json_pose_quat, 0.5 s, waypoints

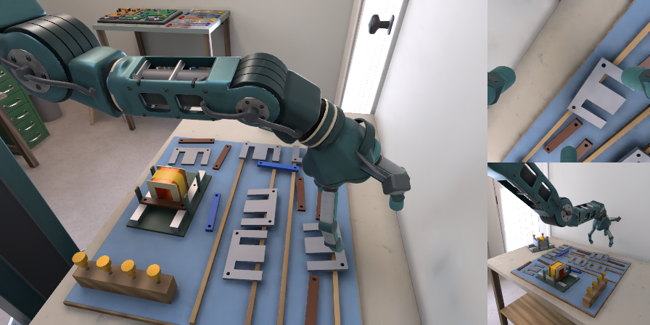R 742 29 115, 33 4 -94, -93 -17 -33, 107, tips 0 -62 152, 53 31 153, -53 31 152. Base. Camera 665 -288 455, -21 74 -64, 97 25 -3
{"arm": {"position": [0.742, 0.029, 0.115], "rotation": [0.123, -0.757, 0.632, -0.115], "gripper": 0.107, "thumb": [0.000, -0.062, 0.152], "index": [0.053, 0.031, 0.153], "middle": [-0.053, 0.031, 0.152]}, "base": [0.000, 0.000, 0.000]}

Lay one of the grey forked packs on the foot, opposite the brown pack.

{"arm": {"position": [0.746, 0.029, 0.048], "thumb": [0.000, -0.060, 0.152], "index": [0.053, 0.030, 0.153], "middle": [-0.052, 0.030, 0.152]}}
